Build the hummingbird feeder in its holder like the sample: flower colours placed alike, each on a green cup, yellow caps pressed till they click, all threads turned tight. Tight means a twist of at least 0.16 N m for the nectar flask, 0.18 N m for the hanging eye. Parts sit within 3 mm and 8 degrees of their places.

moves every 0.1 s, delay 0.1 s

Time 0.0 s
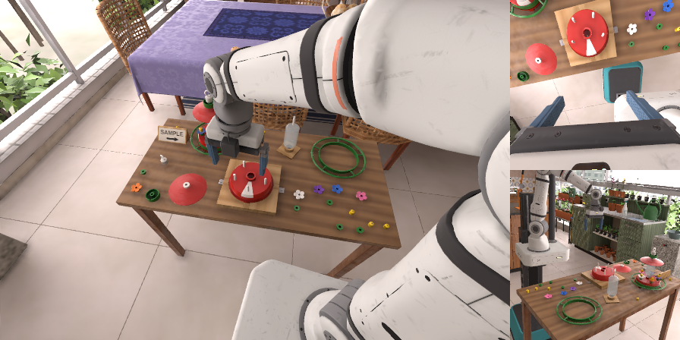C553 R487607336501600500596499472110e536513266 E516553

hold
B500500502
B500500506
B500500513
B500500523
B500500533
B501500541
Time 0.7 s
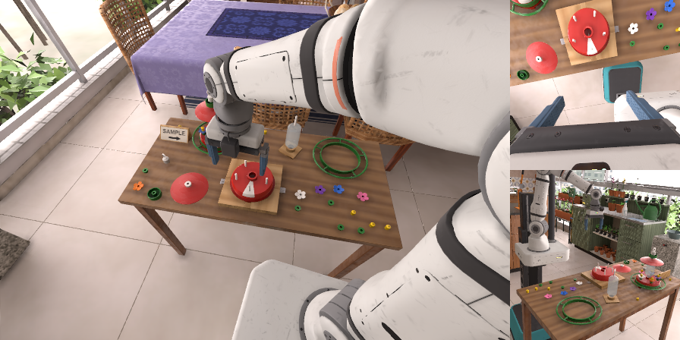C553 R487607336501600500596499472110e536513266 E516553

R499500500 B501500549
R499500500 B501500558
B500500566
B501501574
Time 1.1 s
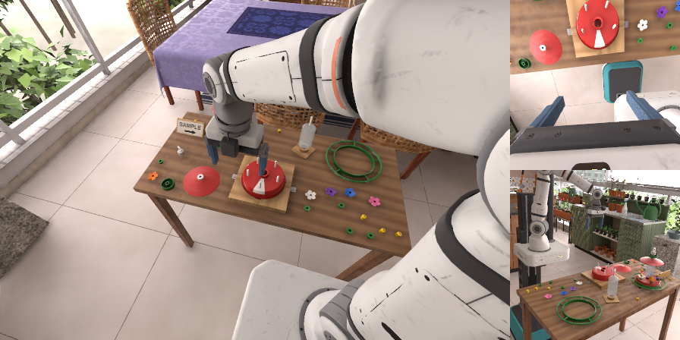C553 R487607336501600500596499472110e536513266 E516553

B501501582
B501501589
R500500499 B500501596
R499500499 B501502601
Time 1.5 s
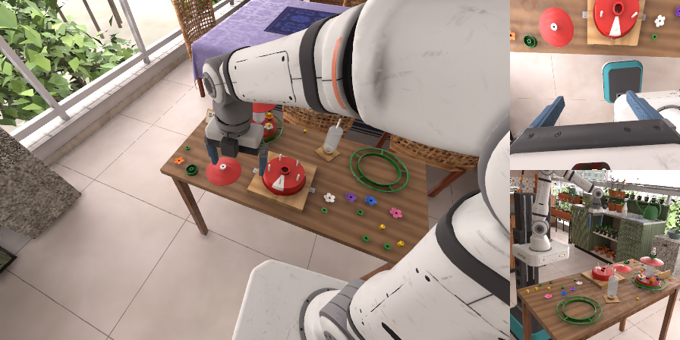C553 R487607336501600500596499472110e536513265 E517553

B501502608
R500500499500499500500 B501502613
B503504618
R498501502 B502503620
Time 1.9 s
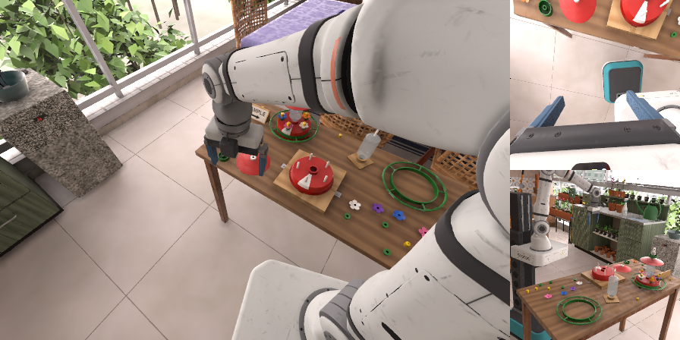C553 R486607336501600500596499472110e535513267 E516553

B498499618
B499502619
B503507613
B499500603
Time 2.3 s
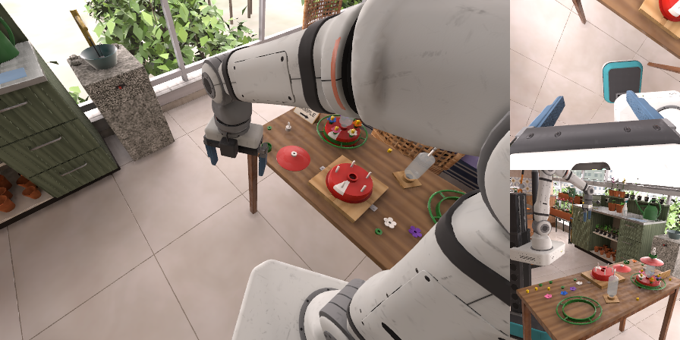C553 R486607336501600500596499473110e535513266 E516553

B498499606
B500504605
B497501604
B496498604
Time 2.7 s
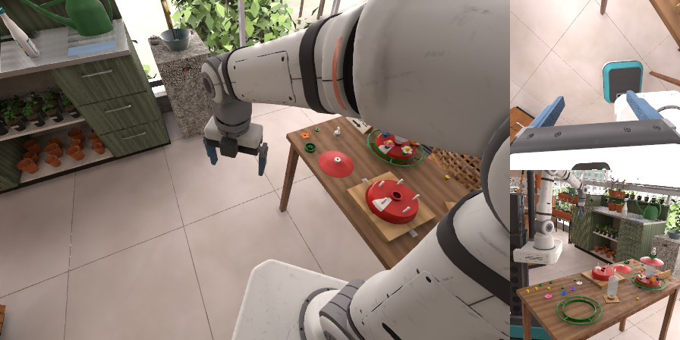C553 R486607336501600500596499473110e537513265 E516553

B500504602
B501504598
B498498587
B500500590
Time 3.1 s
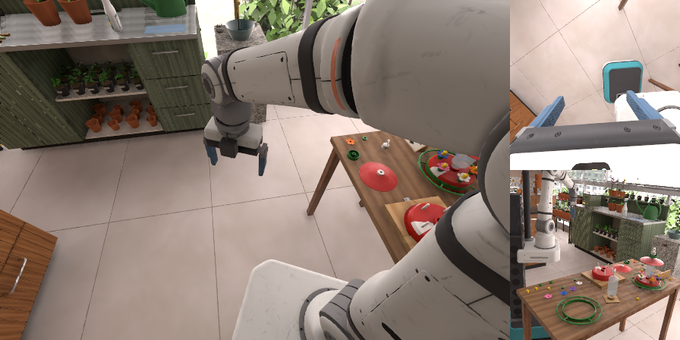C553 R487608335502600499596498473110e538513263 E517553

R499501503 B502503588
B498498579
B498498577
B500502572
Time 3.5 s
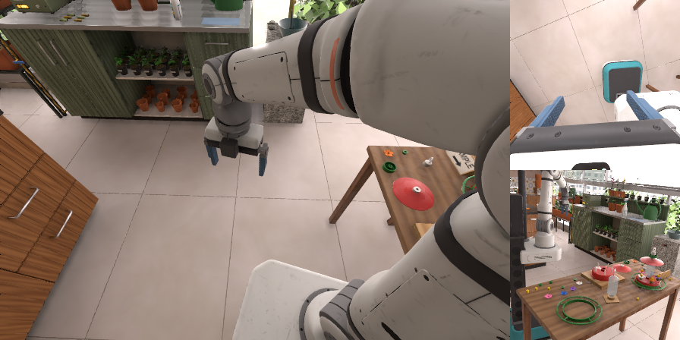C553 R486606337501600500596499473110e534513267 E517553

B499499566
B499498561
B500500555
R498503505 B500500548
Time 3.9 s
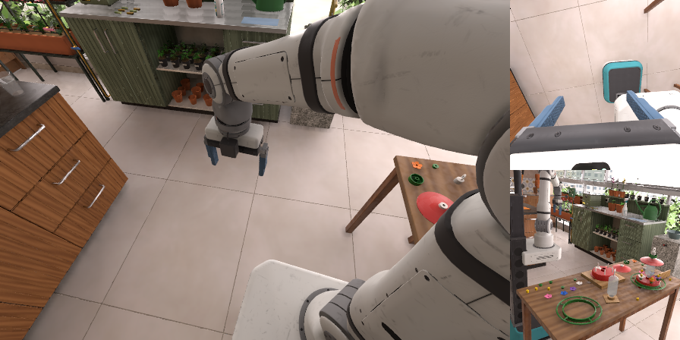C553 R486606337501600500596499473110e535513267 E516553

R501501501500501500500 B499498541
B500499534
R499501502 B499499527
hold
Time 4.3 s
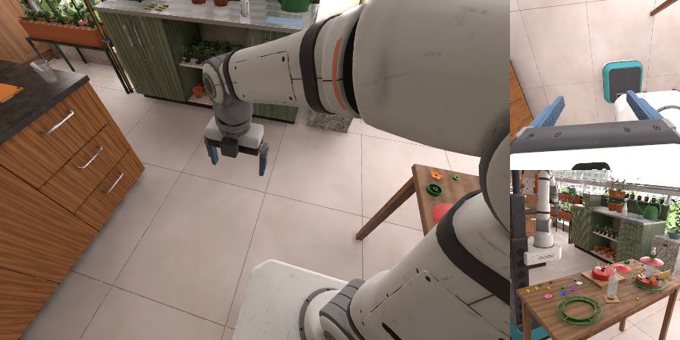C553 R486607336501600500596499472110e536513266 E516553

B503499512
R501500501 B511499508
B520499506
B528499506
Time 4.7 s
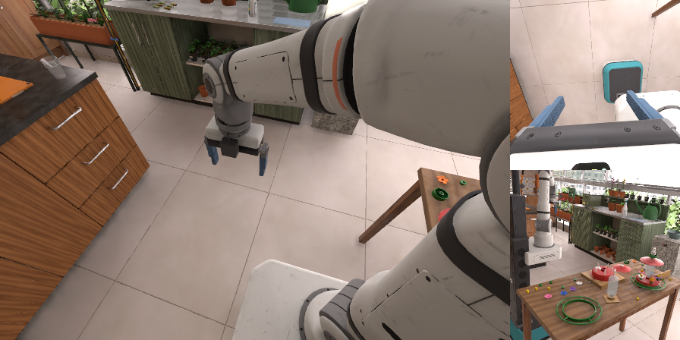C553 R487607337501600500596499472110e537513266 E517553

B536499506
B542499505
B547500505
B551500505
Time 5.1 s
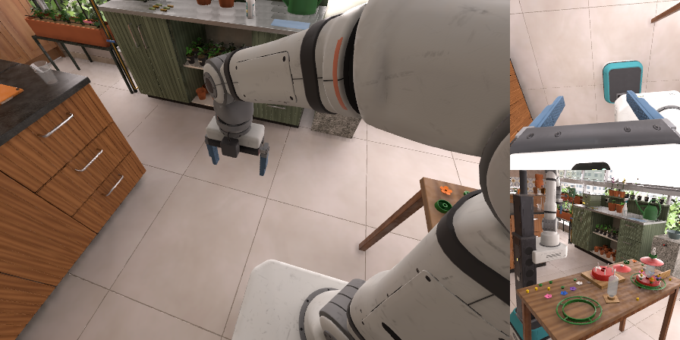C553 R487607336501600500596499472110e536513266 E517553

B553500505
B553500505
B552500505
B548500505
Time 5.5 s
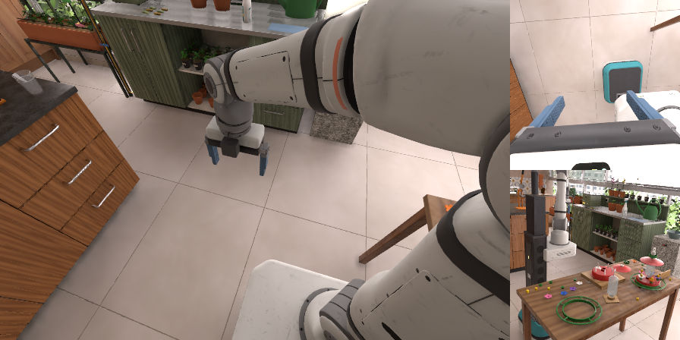C553 R487607336501600500596499472110e536513265 E516553

B543501505
B536501505
B528501505
B520501504
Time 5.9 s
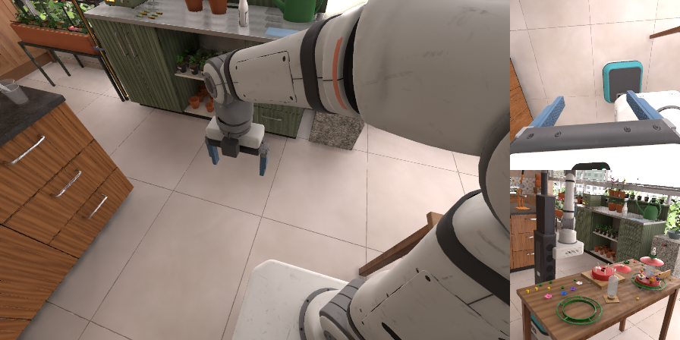C553 R487607336501600500596499472110e536513265 E516553

B511501504
B504501502
B501501496
B501501488
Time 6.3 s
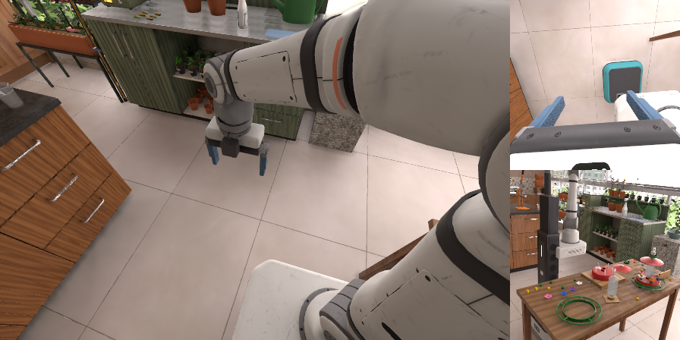C553 R487607336501600500596499472110e536513265 E516553

B501501477
B502501464
B502501452
R501500501 B503501442
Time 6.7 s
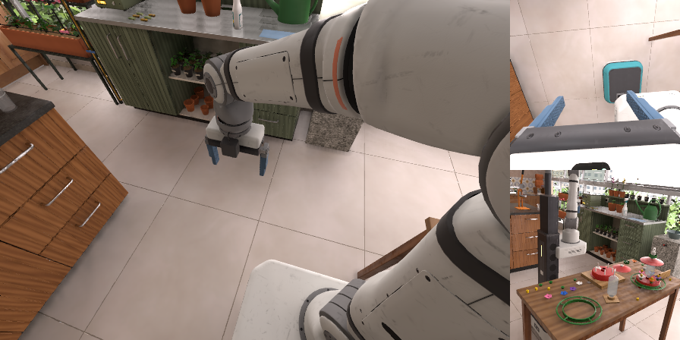C553 R487607337501600500596499472110e537513266 E517553

B503501435
B504500426
B504500415
R501500500 B505500407
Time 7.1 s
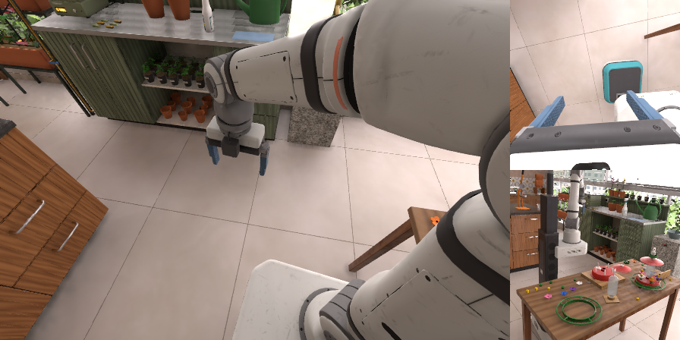C553 R487607337501600500596499472110e536513266 E517553

B506500400
B507500394
B506500387
R499500500500501500500 B506499381
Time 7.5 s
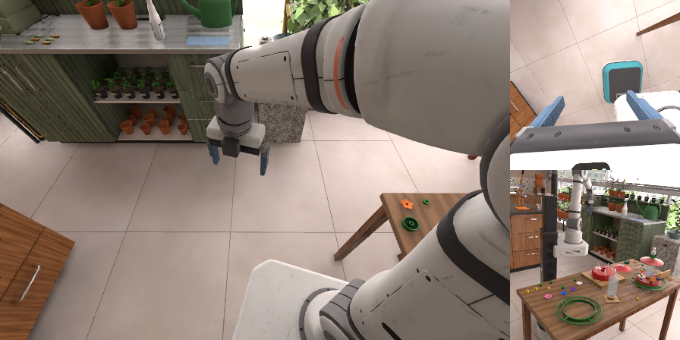C553 R487607337501600500596499472110e536513265 E516553

B508498377
R504500502 B506500375
B505501376
B510495386
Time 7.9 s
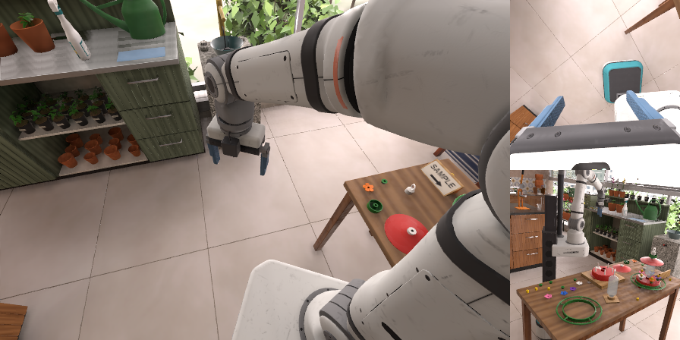C553 R487607337501600500596499471110e535513265 E516553

B510496386
B508501388
B510496393
B510494397
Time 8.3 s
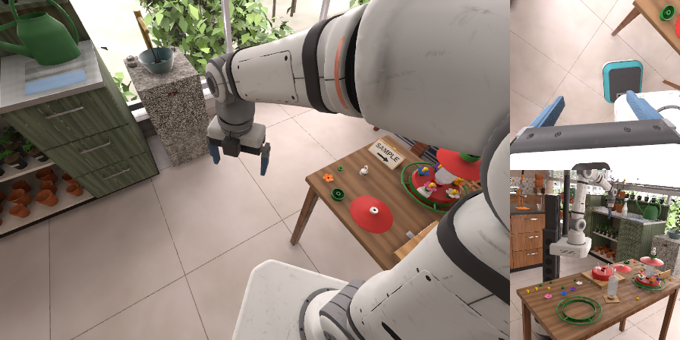C553 R488607337501600500596499471110e538513266 E516553

B506498400
R491500496 B506495403
B507491412
B504494413
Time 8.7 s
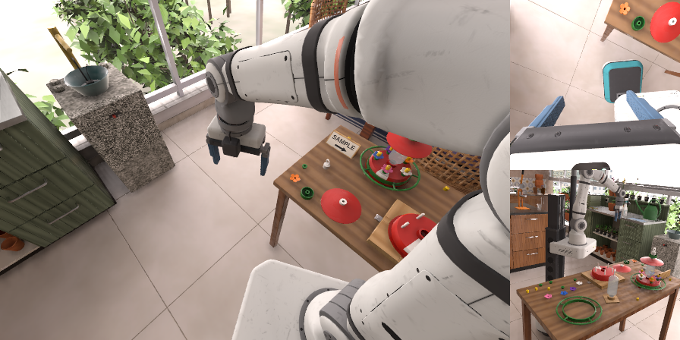C553 R488607337502600500596499471110e538513266 E517553

B505492416
B506489430
B502492438
B501492441
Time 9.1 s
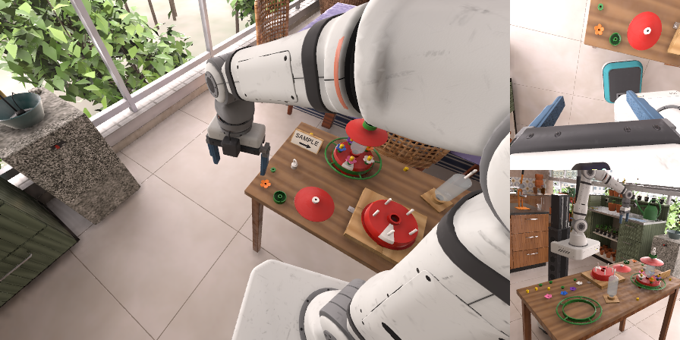C553 R487607336500600500596499471110e534513265 E516553

R498500498 B501489451
B498490456
R497500498500499500500 B497490459
B499488468
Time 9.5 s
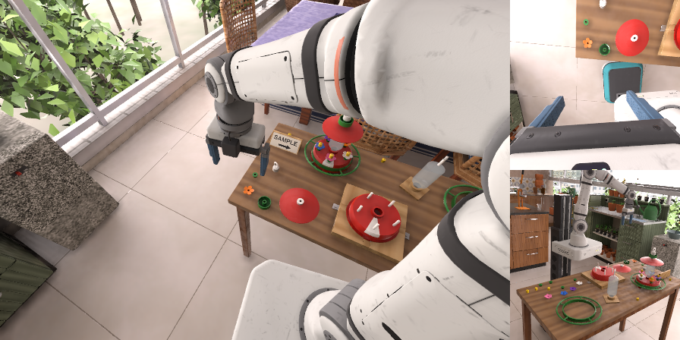C553 R487607336501600500596499471110e536513265 E516553

R503500502 B499488476
hold
R496500498
hold
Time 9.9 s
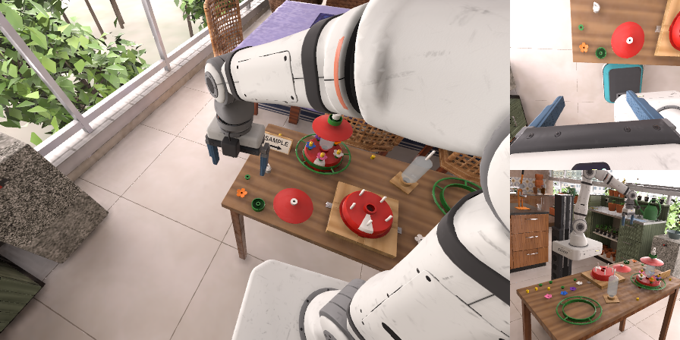C553 R487607336501600500596499472110e537513266 E516553

hold
hold
hold
hold
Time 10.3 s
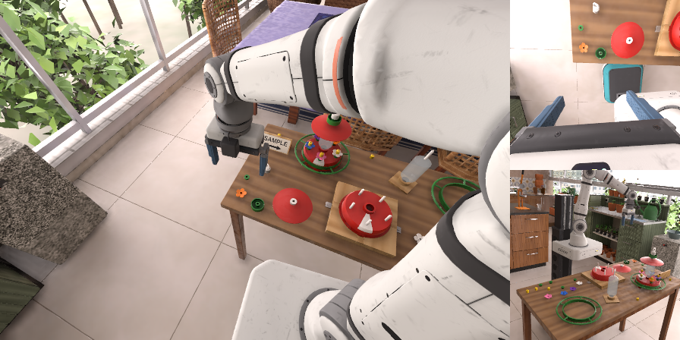C553 R487607336501600500596499472110e536513266 E517553

hold
hold
B500500500
E489500
